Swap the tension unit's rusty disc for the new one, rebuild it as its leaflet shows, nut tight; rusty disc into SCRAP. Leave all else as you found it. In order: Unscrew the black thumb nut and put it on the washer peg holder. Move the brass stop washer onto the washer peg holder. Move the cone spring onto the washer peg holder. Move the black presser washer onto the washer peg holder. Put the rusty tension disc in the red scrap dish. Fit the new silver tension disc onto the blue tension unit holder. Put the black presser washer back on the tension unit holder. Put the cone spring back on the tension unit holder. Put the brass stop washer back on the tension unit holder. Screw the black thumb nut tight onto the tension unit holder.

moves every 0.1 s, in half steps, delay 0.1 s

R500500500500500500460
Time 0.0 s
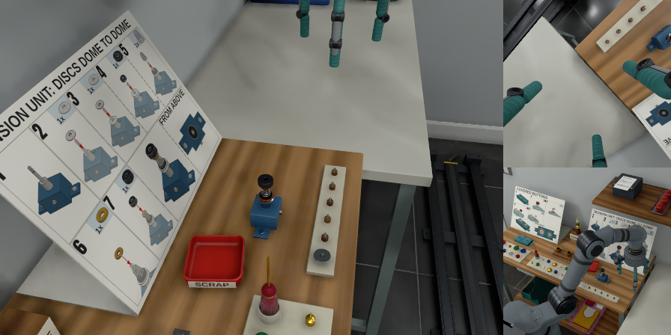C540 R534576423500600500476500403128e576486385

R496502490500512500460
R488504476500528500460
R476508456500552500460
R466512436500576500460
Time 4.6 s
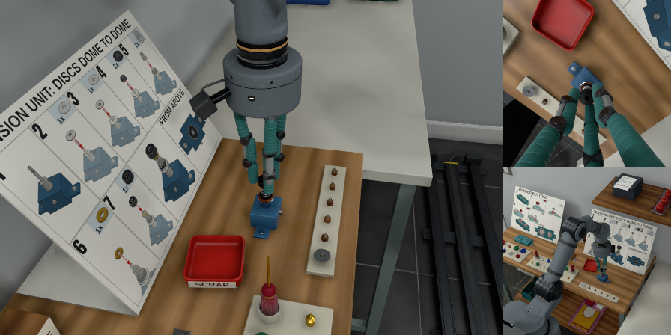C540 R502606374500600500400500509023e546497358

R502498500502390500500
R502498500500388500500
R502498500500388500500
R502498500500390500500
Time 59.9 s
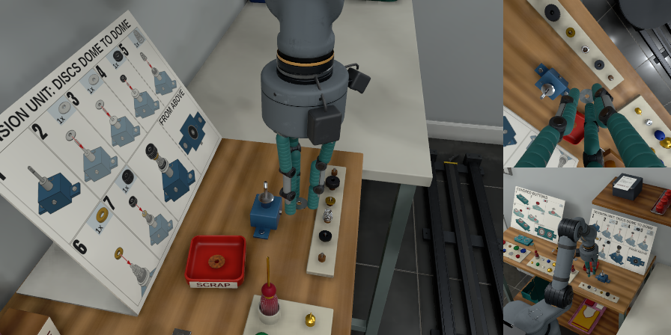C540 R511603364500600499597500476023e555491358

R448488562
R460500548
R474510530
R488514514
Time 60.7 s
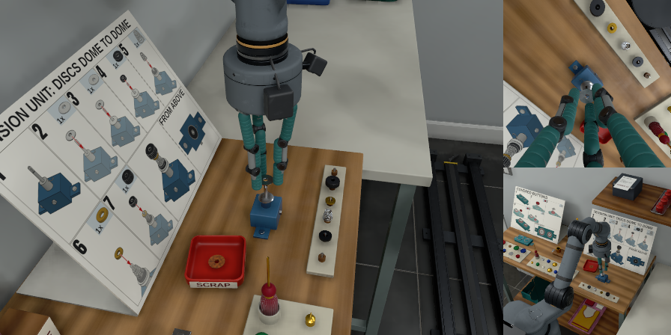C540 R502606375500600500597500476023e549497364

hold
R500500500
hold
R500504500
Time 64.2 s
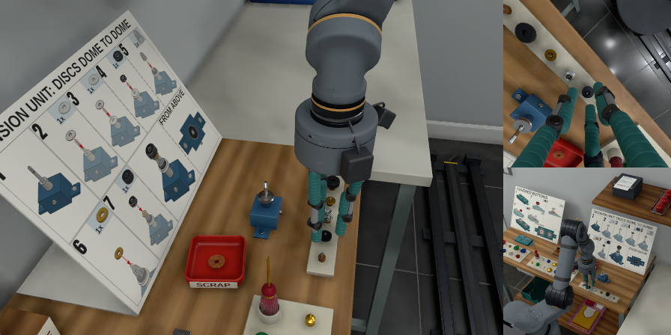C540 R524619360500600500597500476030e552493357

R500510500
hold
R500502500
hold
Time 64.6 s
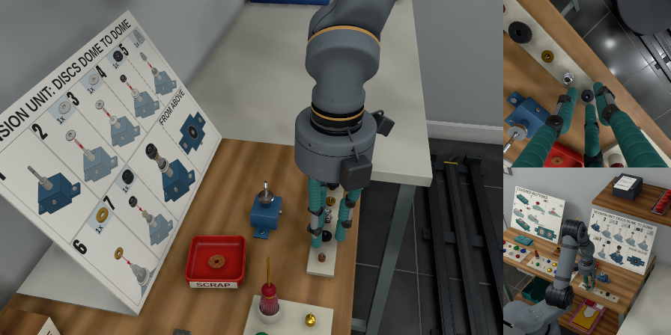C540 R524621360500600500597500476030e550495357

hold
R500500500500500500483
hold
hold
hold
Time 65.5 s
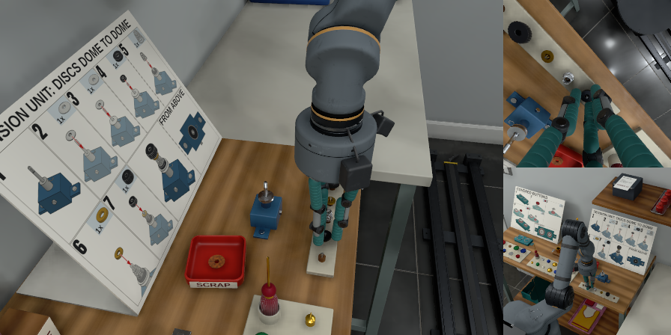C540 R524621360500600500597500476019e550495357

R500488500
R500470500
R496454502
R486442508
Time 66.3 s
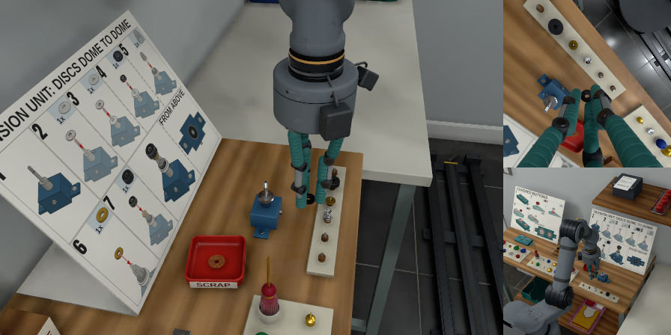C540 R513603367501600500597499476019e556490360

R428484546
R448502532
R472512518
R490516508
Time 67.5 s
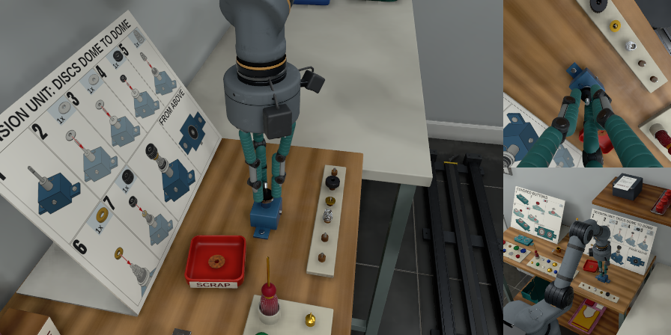C540 R502612374501600500597499476019e546501364

hold
hold
R500500500500500500510
hold
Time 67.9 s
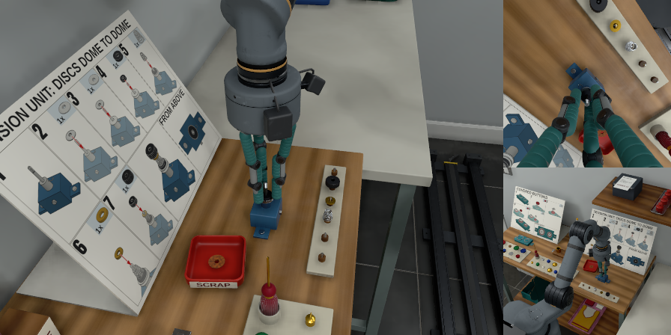C540 R502612374500600500597500476019e546501364

hold
hold
R500498500
R500486500
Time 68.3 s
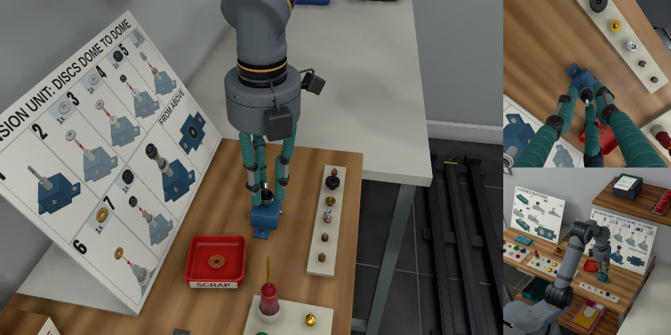C540 R502612374500600500597500476029e546501364

R500472500
R500460500
R504458500500500500497
R524470496500500500497
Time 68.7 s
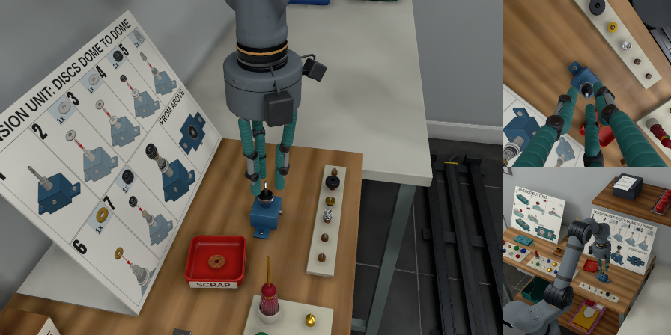C540 R502605374500600500597500476028e549497364

R550488492
R570506488
R580522484
R578538484
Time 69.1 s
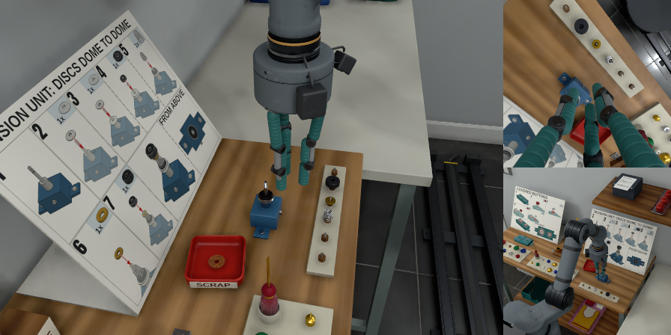C540 R513604372500600500597500476026e555492363

R568550488
R544552492
R522550496
R508542498
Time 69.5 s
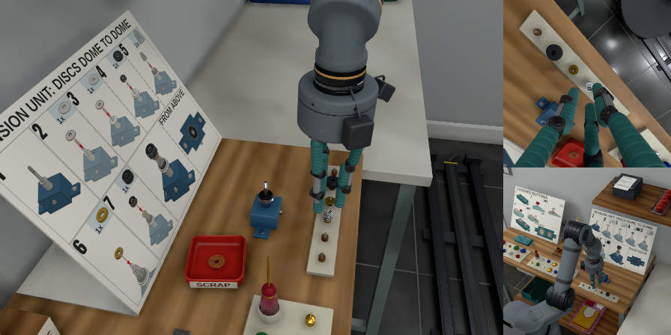C540 R526616370500600500597500476026e556492364

R502534500
R502520500
R500506500
hold
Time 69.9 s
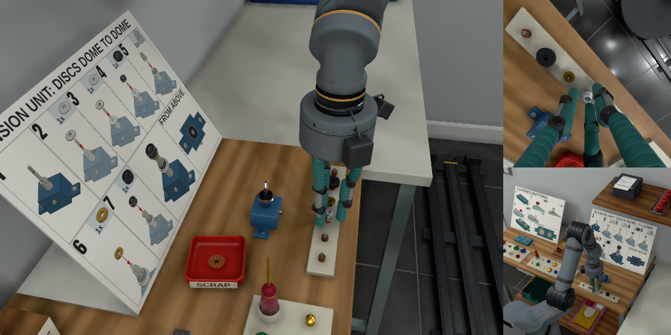C540 R526621370500600500597500476026e553495364

hold
R500500500500500500483
hold
hold
hold
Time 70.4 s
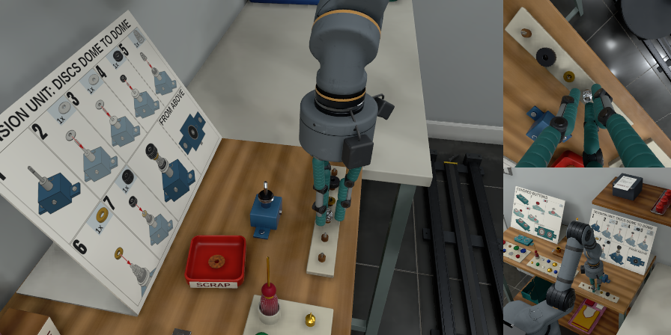C540 R526621370500600500597500476018e553495364

hold
hold
hold
hold
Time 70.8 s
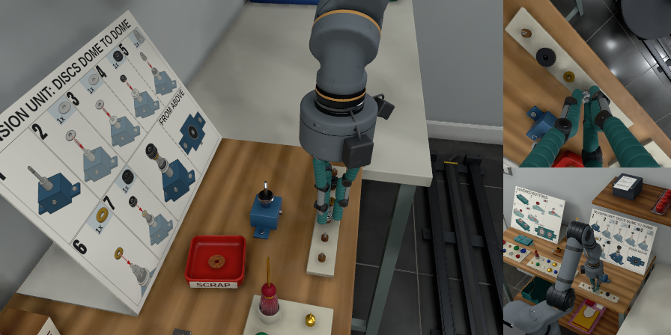C540 R526621370500600500597500476014e553495364

R500496500
R500480500
R498462500
R492448500
R478442504
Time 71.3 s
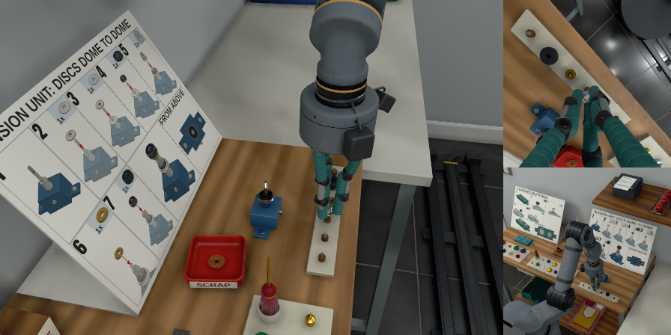C540 R526615370500600500597500476014e558491363

R454442508
R432446514
R416458516
R412474516
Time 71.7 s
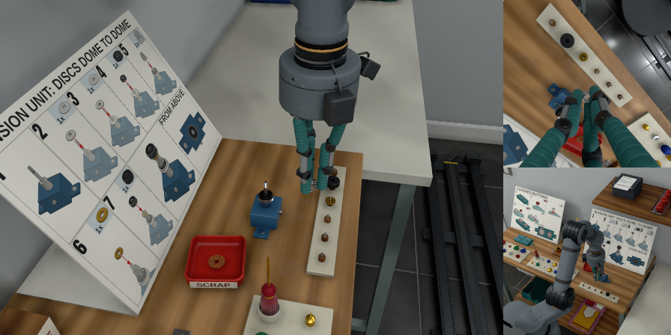C540 R517604371500600500597500476014e558489363

R430492512
R454508508
R480516506
R494518502
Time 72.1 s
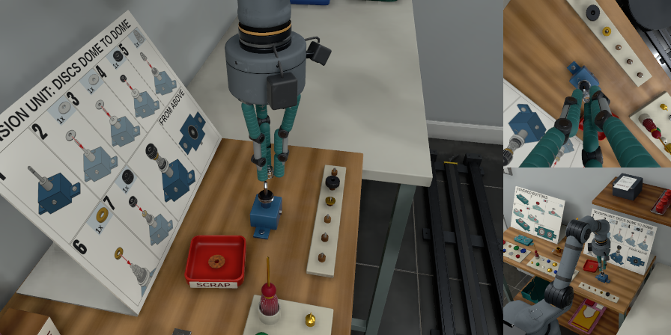C540 R502602374501600500597499476014e549496363

R500516500
R500518500
R500526500
R500530500
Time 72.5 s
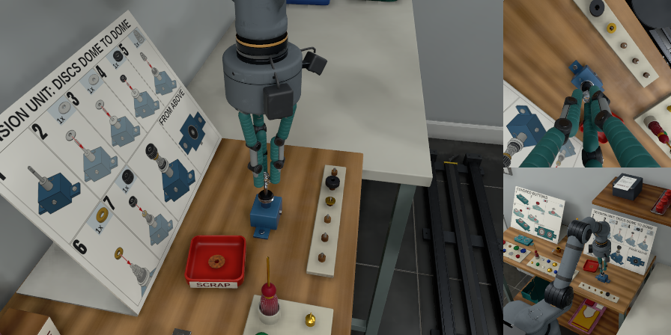C540 R502605374500600500597500476014e548497364

R500526500
R500518500
R500508500
hold
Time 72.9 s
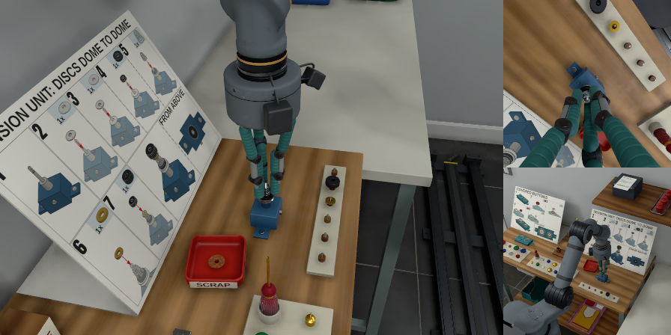C540 R501611374500600500597500476014e546500364

R500502500
hold
R500502500500500500511
hold
hold
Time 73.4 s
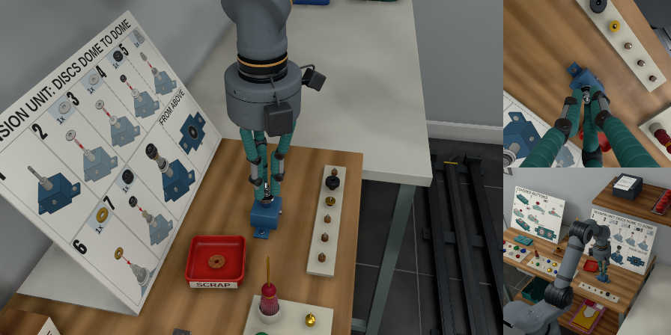C540 R502611374500600500597500476016e546500364

hold
R500498500
R500488500
R500476500
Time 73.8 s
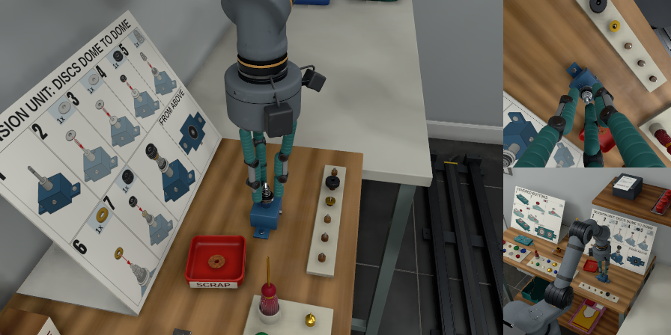C540 R502611374500600500597500476025e547500364

R500466500
R504464502
R526474506
R552488510
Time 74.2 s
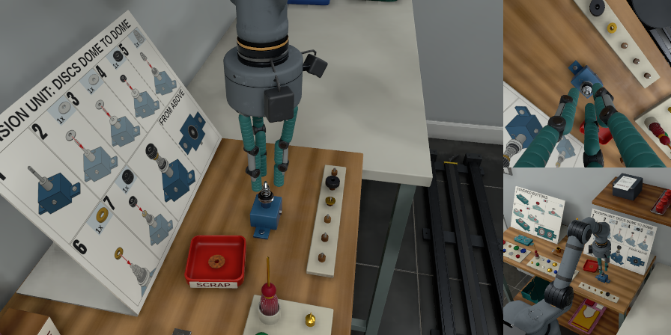C540 R502604375500600500597500476025e551495364

R574504514
R586520518
R586538518
R576550514
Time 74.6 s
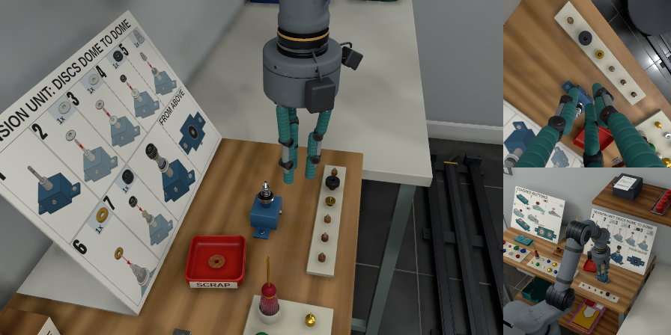C540 R519606378499600500597501476025e560490367

R550554508
R526550504
R510542502
R502534500
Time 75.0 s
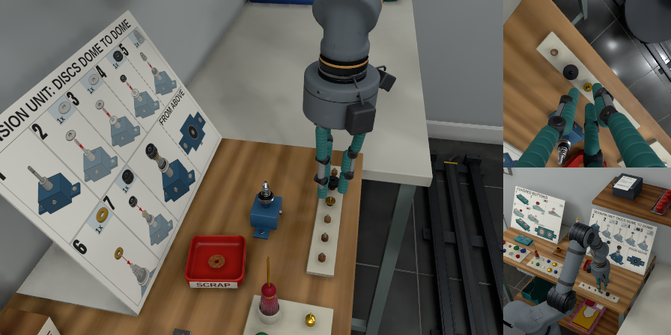C540 R528616379500600500597500476025e558492370

R498524500
R498518500
hold
R500502500
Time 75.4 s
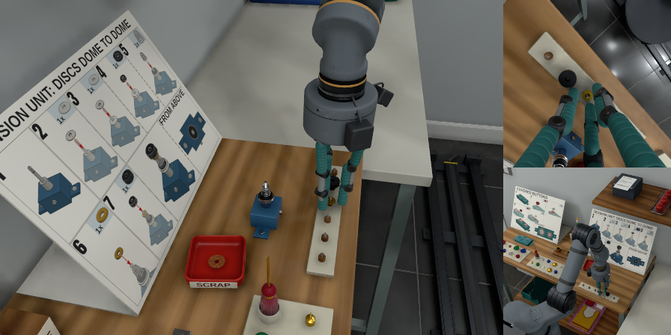C540 R528622379500600500597500476025e555496371

hold
hold
R500500500500500500484
hold
hold
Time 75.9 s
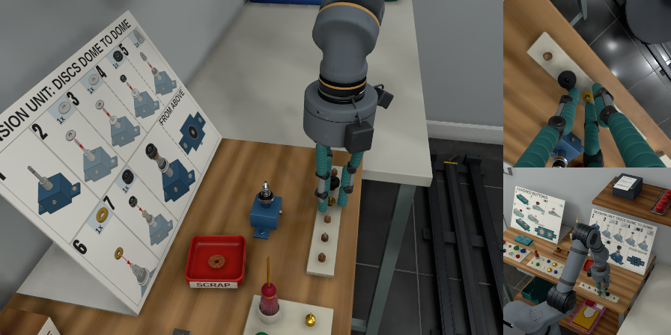C540 R528622379500600500597500476021e554496371

hold
hold
hold
hold
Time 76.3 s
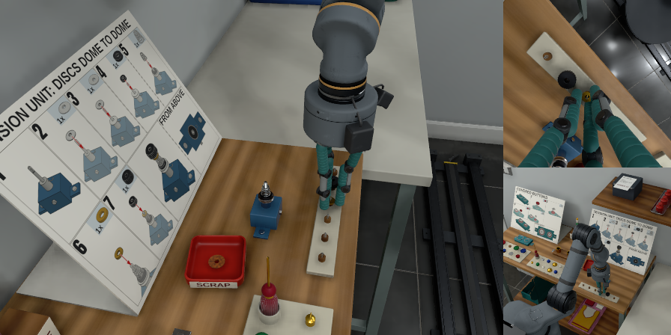C540 R528622379500600500597500476016e554496371

hold
R500496500
R500478500
R498458500
R490444498
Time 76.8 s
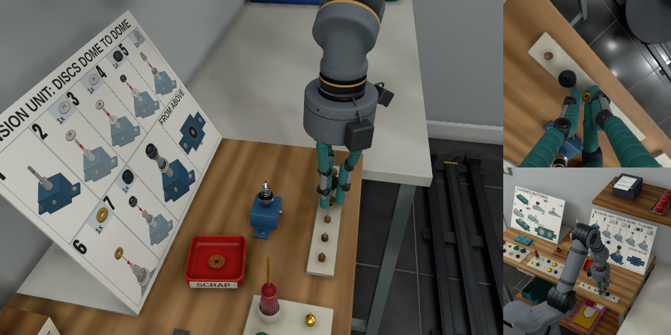C540 R528619379500600500597500476016e557493370

R474438494
R448440490
R426448486
R410460482
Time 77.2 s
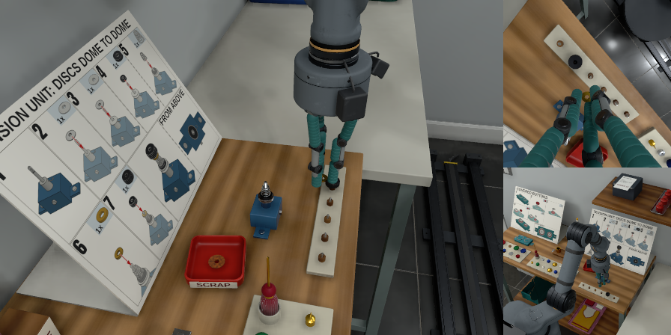C540 R522607378500600500597500476016e560490368

R406476482
R426494486
R452508492
R478516496
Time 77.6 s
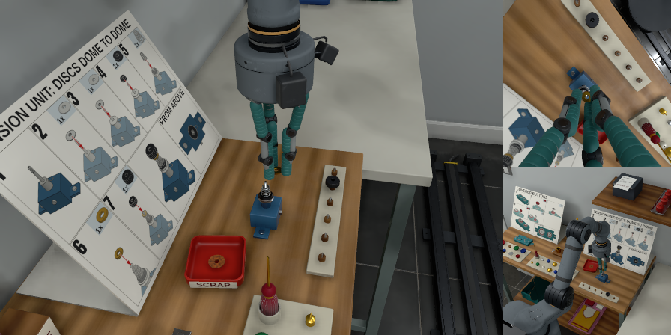C540 R503602375501600500597499476016e550496363

R494520498
R500520500
R500520500
R500516500
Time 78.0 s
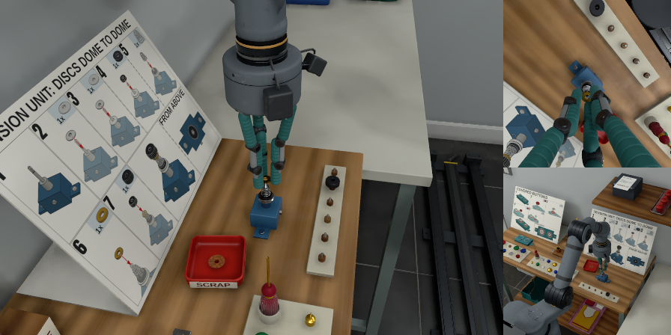C540 R501606375500600500597500476016e548498364

R500514500
hold
hold
hold
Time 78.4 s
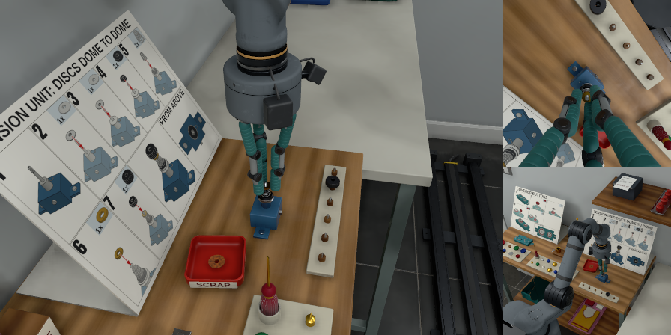C540 R501608375500600500597500476016e547499364

R500502500500500500510
R500502500500500500509
R500500500
hold
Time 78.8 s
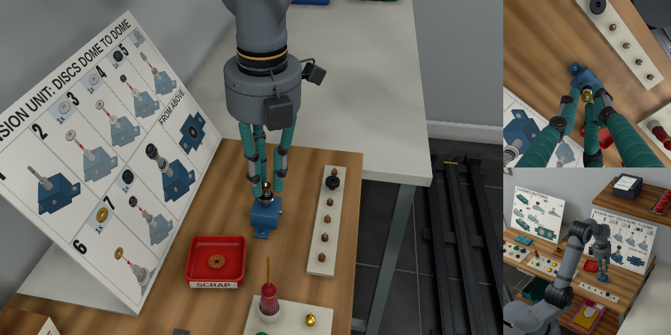C540 R501609375500600500597500476025e547499364

R500488500
R500472500
R516468508500500500510
R542478520
